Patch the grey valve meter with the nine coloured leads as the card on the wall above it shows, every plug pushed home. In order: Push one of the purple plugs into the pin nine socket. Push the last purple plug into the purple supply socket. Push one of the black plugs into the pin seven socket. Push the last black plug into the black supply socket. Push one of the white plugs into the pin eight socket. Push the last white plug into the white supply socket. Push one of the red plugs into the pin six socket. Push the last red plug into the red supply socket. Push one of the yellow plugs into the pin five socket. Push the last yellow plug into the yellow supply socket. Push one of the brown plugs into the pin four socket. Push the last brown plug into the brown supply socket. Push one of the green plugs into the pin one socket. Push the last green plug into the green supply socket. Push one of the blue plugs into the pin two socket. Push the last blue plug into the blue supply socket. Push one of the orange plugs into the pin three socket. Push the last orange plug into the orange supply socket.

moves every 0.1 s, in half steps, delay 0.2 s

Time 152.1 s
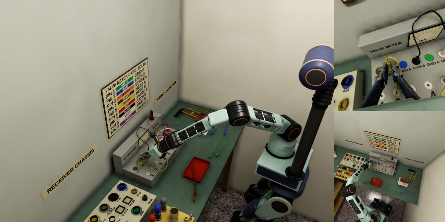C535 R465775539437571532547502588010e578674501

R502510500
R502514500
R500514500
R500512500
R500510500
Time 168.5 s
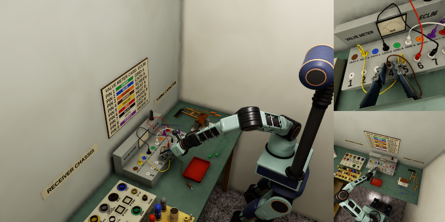C535 R494780550437571533547500588023e588671486

R539456479497500494500
R539456479493502483500
R533460480487502474500
R525456479487500472500
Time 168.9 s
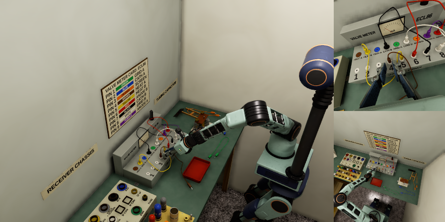C535 R502773546441575532547499588023e595658492

R519454480488498476500
R520456476487498474500e523462618
R523456470484498468500e518478592
R526456463482498465500
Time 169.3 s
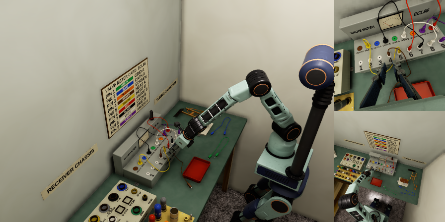C535 R506766543455585526547498588023e599645516

R525456459479500463500
R525464455479500463500
R524476451481498463500
R524494451481498463500
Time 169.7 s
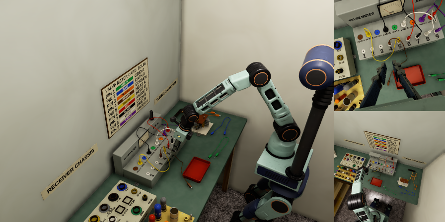C535 R512755534480597512546498589023e601642532

R519522456481500463500
R515546467479500463500
R510558476480500465500
R505562483482500465500
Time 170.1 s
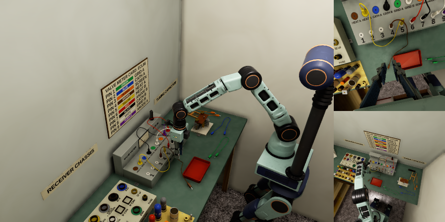C535 R516757525504600501545498589023e594648534

R502564487482500465500
R500568490482500465500
R501568494482500467500
R499566494482500467500
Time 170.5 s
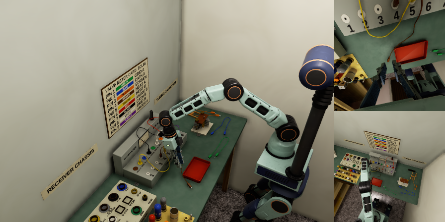C535 R517772522533593485544498590023e574671539

R497566496482500467500
R499564496485500472500
R502554498489500482500
R504536497494500491500
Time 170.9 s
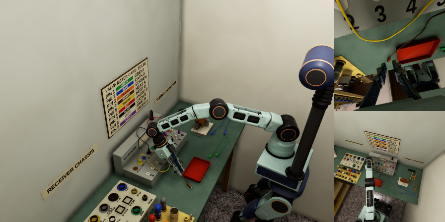C535 R517787521554580474544499590023e563703540

R500518498
R500504498500500500500
hold
hold
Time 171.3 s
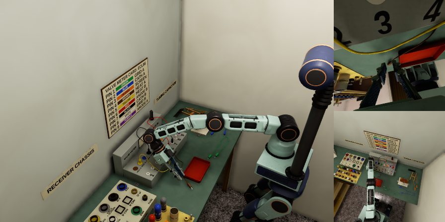C535 R517791520558577472544500590023e562713539

hold
R507500495505510505500
R516500489510520508500
R525496490510524512500
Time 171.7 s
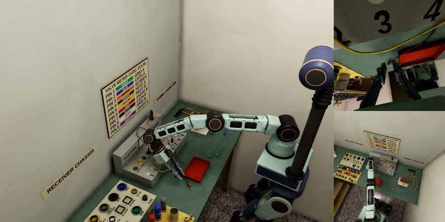C535 R518792520556578471547499588023e562708540

R525500490510528512500
R526500487510530512500
R527502489510530512500
R526506487510530512500
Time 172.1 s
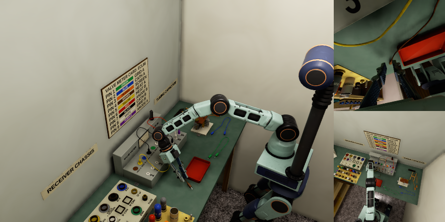C535 R523792518545584468561498579023e566690544

R525510490508530511500
R521516490506526509500
R519524493505520507500
R513528494503512504500
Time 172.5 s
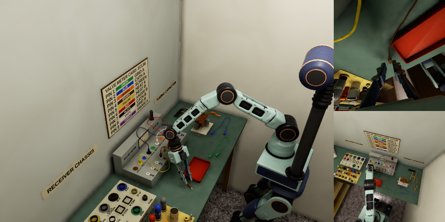C535 R528794515528590465579499562023e574673545

R506526497
R500516500
R500506500
hold
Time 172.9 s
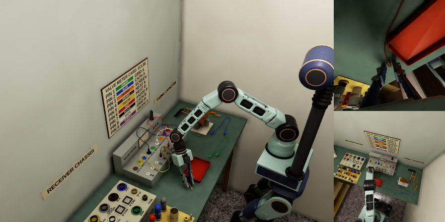C535 R530799514525590465582500557023e574672545

hold
R500500500500500500477
hold
hold
hold
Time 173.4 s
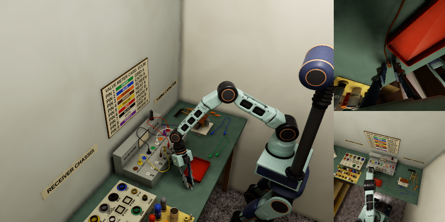C535 R530799514525590465582500557020e574673545

hold
hold
hold
hold
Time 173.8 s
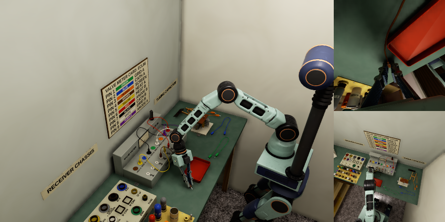C535 R530799514525590465582500557011e574673545

R498476500505500503500
R494448499509500507500
R476430502519498513500
R455428508526498520500
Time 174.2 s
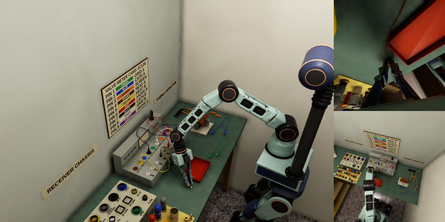C535 R529794514522592468582500557010e577668543

R437434511530498523500
R427440513531498525500
R419448514531498525500
R417454514531500525500
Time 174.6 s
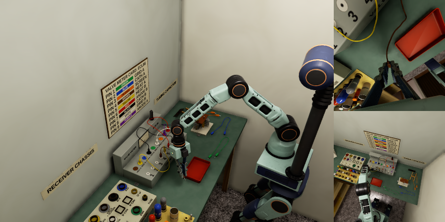C535 R519781516509598485581501558010e582660535

R417458514532500523500
R415458515533498525500
R413462515533498525500
R413464515533498525500
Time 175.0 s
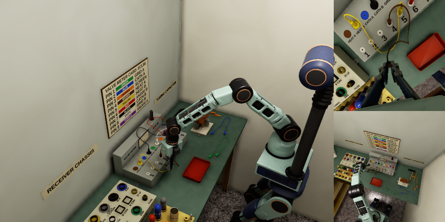C535 R499769520490599511580501559010e583659521

R413468515533498525500
R412470517533498525500
R412478517531498525500
R410486518533498525500
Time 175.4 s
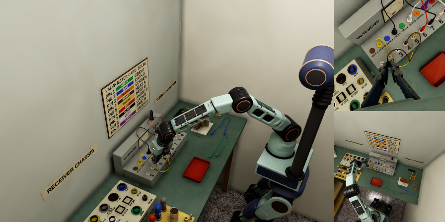C535 R481761523474590534580501561010e580666509

R412506517533500525500
R420530516532500523500
R443558512528498521500
R471574507523498518500
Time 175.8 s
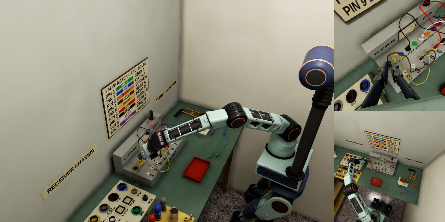C535 R464760526461577551579500561010e575677502

R492564503514498512500
R500544502
R503524504
R500512502500500498500
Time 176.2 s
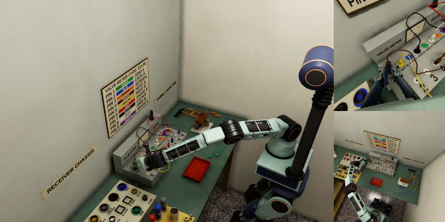C535 R458773527453564561579500562010e572694494

hold
hold
hold
hold
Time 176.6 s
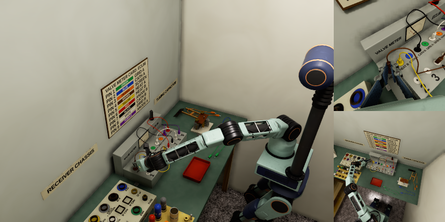C535 R458775527453565560579499562010e571696494

hold
R499506494500500502500
R500510490
R501512492
R499512496
R500514500
R500514502
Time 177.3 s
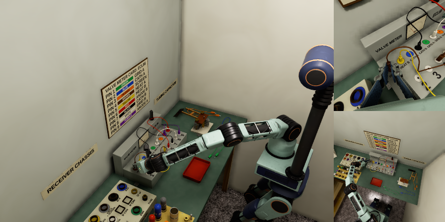C535 R458777526453564561579500562010e572698493

R500512500
R502510500
hold
hold
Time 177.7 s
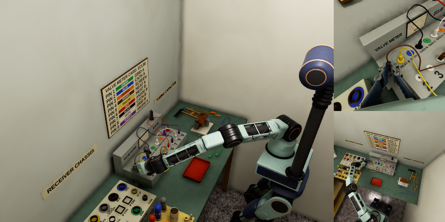C535 R458779526452563561579500562010e571700493

R500516500
R500524500
R502530500500500500500
R502534500500500502500
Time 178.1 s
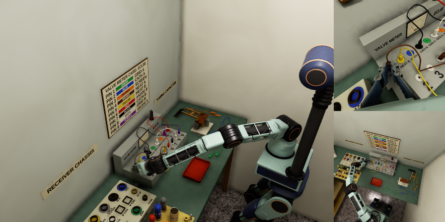C535 R458780526452563561579500562010e571701493

R502534500
R500528500497500496500
R500526500495500493500
R498526502490500492500
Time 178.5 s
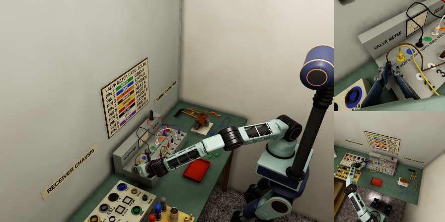C535 R458781526451561562579501562010e571702492

R498526502488500490500
R498524502490500492500
R500516500495500495500
R502508500500500500500
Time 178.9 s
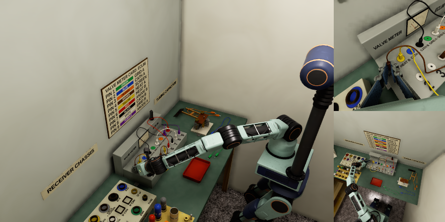C535 R458781526453565560579500562010e570701494

R502502500502500502500
R502498500502500502500
hold
hold
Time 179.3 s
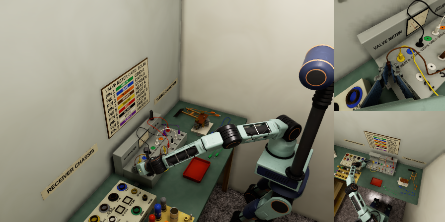C535 R458781526453564560579500562010e571701494

hold
R502496500500500500512
hold
hold
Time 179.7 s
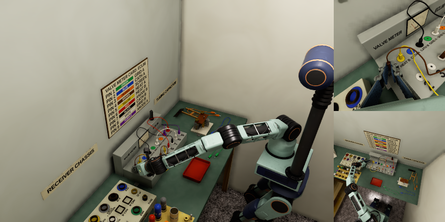C535 R458781526453564560579500562012e571700493

hold
R507490491
R518470477
R531454470492502503500e526434485
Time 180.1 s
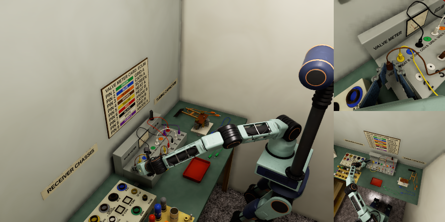C535 R458781526453564560579500562023e571700493

R543456476481504505500
R549462487469504509500
R554472497463506510500
R556480506463508510500
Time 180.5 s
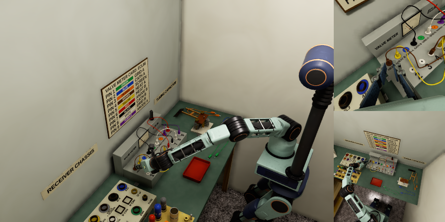C535 R465772521451568555579509560023e576687490

R557488514463508510500
R558492520463508509500
R557494526463508507500
R556500531463508507500
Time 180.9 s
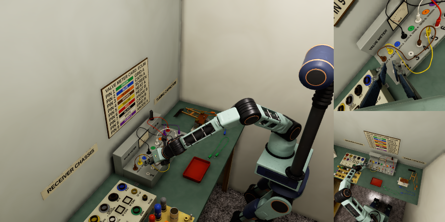C535 R479768523446577535580534549023e588663496

R556504531463508507500
R557506535462510505500
R555506535462510503500
R555508535462508503500
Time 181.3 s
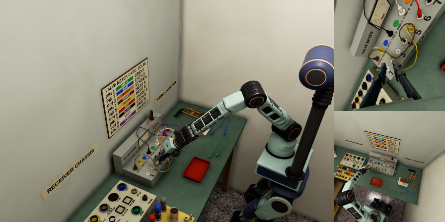C535 R490768529443580518580549534023e593653506

R553508535466508502500
R551508536466508502500
R548508530468508502500
R546508533469506499500
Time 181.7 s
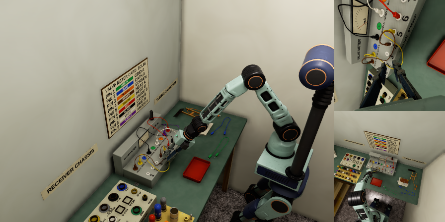C535 R503770537441581499580559512023e599644537

R548508530471506497500
R549508534471508497500
R550510532471508497500
R551510536469506497500
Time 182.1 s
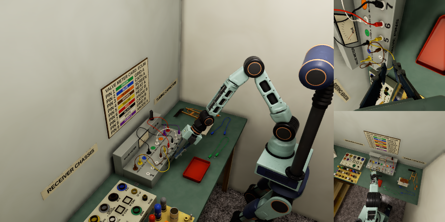C535 R513771543441580487581559497023e604644557

R556512539469506497500
R561512544469508495500
R569512547466510492500e620600641
R574512554466510490500e643620631
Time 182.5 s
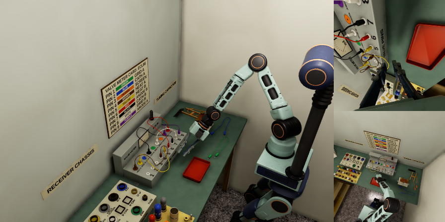C535 R527774552442576471581553477023e624657592

R582516561465512488500e650630604
R588520560465512484500e649626573
R590522559468510481500e631606540
R592526559470510479500e613582517
